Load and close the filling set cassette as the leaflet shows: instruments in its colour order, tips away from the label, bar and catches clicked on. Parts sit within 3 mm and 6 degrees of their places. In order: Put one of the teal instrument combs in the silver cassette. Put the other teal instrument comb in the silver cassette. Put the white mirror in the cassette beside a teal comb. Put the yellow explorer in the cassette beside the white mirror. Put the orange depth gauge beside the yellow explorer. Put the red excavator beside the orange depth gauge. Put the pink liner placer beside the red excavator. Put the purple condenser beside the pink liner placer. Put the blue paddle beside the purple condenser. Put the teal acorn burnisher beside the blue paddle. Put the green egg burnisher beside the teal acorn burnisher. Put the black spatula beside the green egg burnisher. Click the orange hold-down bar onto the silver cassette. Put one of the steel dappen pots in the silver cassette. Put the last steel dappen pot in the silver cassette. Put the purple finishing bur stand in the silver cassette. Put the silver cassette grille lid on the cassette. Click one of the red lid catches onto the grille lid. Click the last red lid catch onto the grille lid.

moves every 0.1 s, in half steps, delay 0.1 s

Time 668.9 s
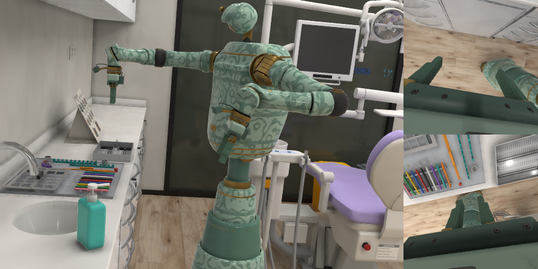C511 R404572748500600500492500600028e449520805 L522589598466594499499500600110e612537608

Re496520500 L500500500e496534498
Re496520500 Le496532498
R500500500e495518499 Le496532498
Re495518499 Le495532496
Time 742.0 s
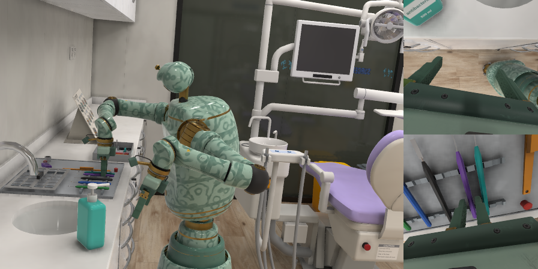C511 R406644702500600500494500600019e400581773 L461632580466594504514500599110e550599581

hold
R501500502500500500481
hold
hold
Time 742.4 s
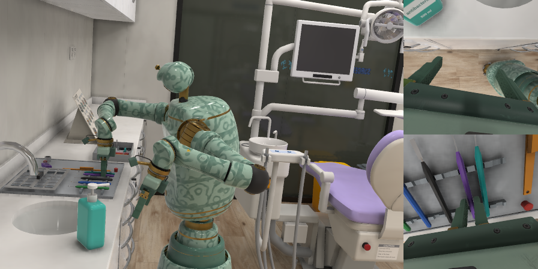C511 R406644702500600500494500600009e400581773 L461632580466594504514500599110e550599581

hold
R501478502
R500442504
R500426528
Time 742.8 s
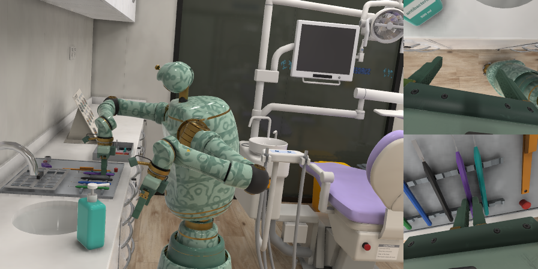C511 R406641702500600500494500600009e400580774 L461632580466594504514500599110e550599581

R501440567e522466571
R501466598e533490597
R500486612e544502609
R500496617e556508613
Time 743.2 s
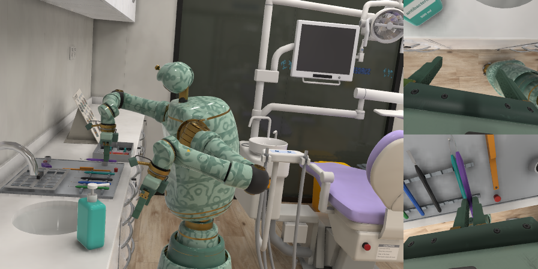C511 R406631717500600499493501600009e404573786 L461632580466594504514500599110e550600581

R502500616e566516610
R500500617502498499500
R501500618
R501500618
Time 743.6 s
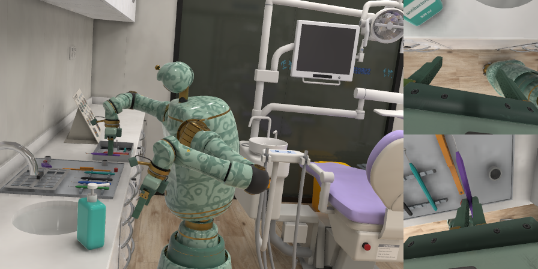C511 R406630741500600499493501600009e418576810 L461632580466594504514500599110e550600581

R501500618
R502502616
R500502617
R500500617
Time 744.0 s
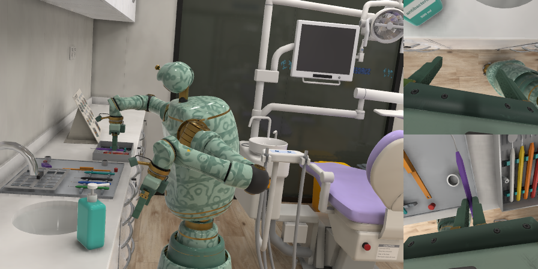C511 R406631765500600499493501600009e439580827 L461632580466594504514500599110e550600581

R500500617
R498500618
R498500618
R500502617e571516513
